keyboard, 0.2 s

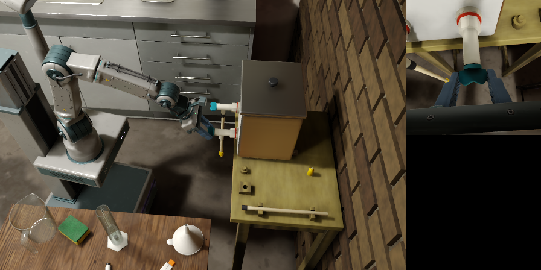R 5 1084 843, 61 79 -7, -9 -1 -100, 40. Base. Camera 2021, -1 80 61, 100 2 0

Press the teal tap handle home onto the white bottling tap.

> d4 x10
